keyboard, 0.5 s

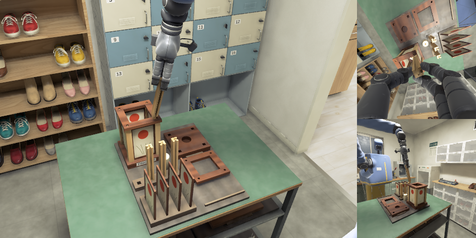R -51 499 853, -19 98 7, -5 6 -100, 3, tips 0 -16 176, 15 17 179, -15 1 175. Base. Camera 880, 1 61 79, 100 -2 0

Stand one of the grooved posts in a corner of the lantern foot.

> d57 f44 w84 i2 j5 x3 middle 0 -1 0
